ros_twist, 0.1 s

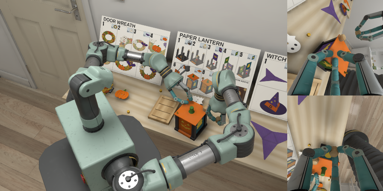R 537 0 173, 0 -1 -100, -97 -24 1, 18, tips 0 -19 146, 12 8 146, -15 9 146. L 506 186 141, 25 -82 -52, 15 -50 85, 13, tips 0 15 147, 13 -7 147, -12 -7 147. Base. Camera -61 -661 1312, 25 62 -74, 89 -46 -8

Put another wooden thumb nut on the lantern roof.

right_twist: {linear: {x: -0.110, y: 0.141, z: 0.012}, angular: {x: 0.00, y: 0.00, z: 0.72}}
right_gripper: {position: 0.003}
right_thumb: {thumb_x: 0.000, thumb_y: 0.000, thumb_z: 0.000}
right_index: {index_x: 0.004, index_y: -0.004, index_z: 0.011}
right_middle: {middle_x: -0.013, middle_y: -0.003, middle_z: 0.001}
left_twist: {linear: {x: 0.000, y: 0.000, z: 0.000}, angular: {x: 0.00, y: 0.00, z: 0.00}}
left_gripper: {position: 0.025}
left_thumb: {thumb_x: 0.000, thumb_y: 0.000, thumb_z: 0.000}
left_index: {index_x: 0.000, index_y: 0.000, index_z: 0.000}
left_middle: {middle_x: 0.000, middle_y: 0.000, middle_z: 0.000}
cmd_vel: {linear: {x: 0.000, y: 0.000}, angular: {z: 0.00}}
